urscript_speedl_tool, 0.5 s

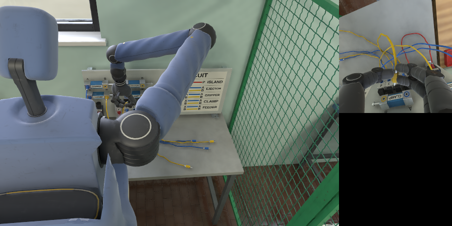R -210 993 1129, 5 99 12, -96 2 26, 3, tips 0 -15 159, 15 9 161, -15 13 161. Base. Camera 1289, 3 68 74, 100 -5 0

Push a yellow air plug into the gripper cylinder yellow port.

speedl(in_tool([-0.020, 0.219, -0.066, -0.10, 0.00, -0.66]), a=5)
rq_move(255)
set_thumb([0.000, 0.005, -0.003])
set_index([0.000, -0.004, -0.004])
set_middle([0.000, -0.004, -0.004])
set_base([0.000, 0.000, 0.000])
